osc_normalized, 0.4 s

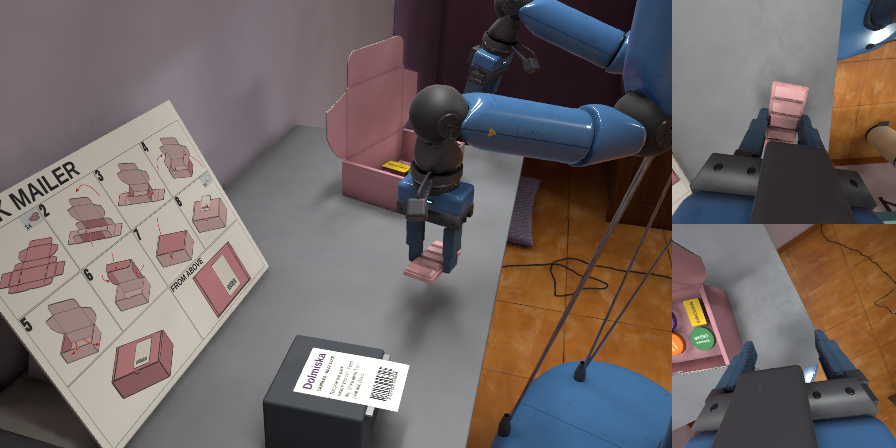R 476 -117 122, 26 0 -97, 0 -100 1, 84. L 270 429 73, 1 -10 -99, -100 -6 0, 44. Base. Camera -113 1183 575, 52 -71 -47, -80 -60 1

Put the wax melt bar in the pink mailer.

[0.000, 0.000, 0.000, 0.000, 0.000, 0.000, -0.79, 0.285, -0.329, 0.123, 0.000, -0.010, 0.449, 0.23, 0.000, 0.000, 0.000]
